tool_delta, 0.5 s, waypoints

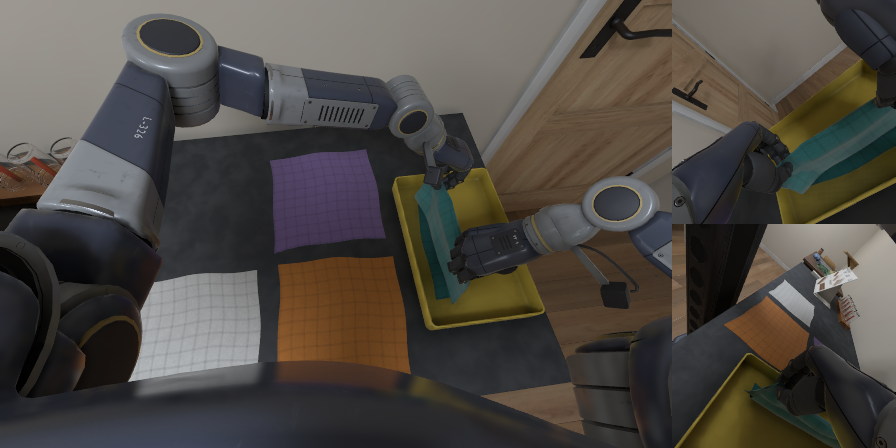R 240 534 154, 0 100 0, -99 0 -13, 0, tips 16 45 122, 21 57 126, 4 55 125, -13 50 122, -28 52 109. L 214 535 348, -1 100 0, -99 -1 -13, 0, tips 17 -45 122, 21 -59 125, 4 -59 125, -12 -54 122, -28 -56 109. Base. Head 6 64. Camera 652, 0 90 43, 100 0 0

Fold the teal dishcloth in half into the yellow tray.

R500529467500500500501t501513494i499488495m500496498r500500500l500500500 L500529467500500500500t500490496i499511496m500504499r500501500l500500500 B500500500 E500500
